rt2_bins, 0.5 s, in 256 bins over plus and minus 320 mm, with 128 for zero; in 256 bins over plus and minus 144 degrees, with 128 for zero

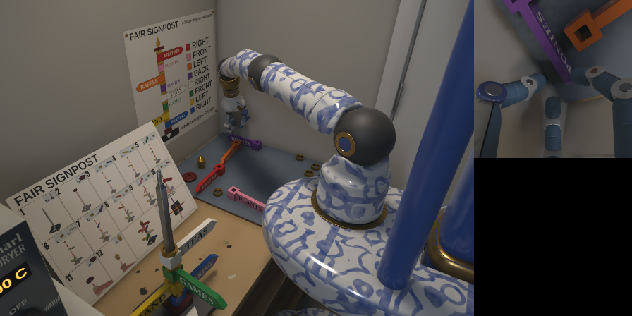R 600 -416 84, 0 -22 -98, 87 48 -11, 29, tips 0 -17 147, 26 15 147, -18 10 147. Base. Camera -29 622 715, 43 -72 -54, -86 -52 1

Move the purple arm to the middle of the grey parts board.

0 128 125 117 128 128 128 206 128 128 128 128 128 128 128 128 128 128 128 128
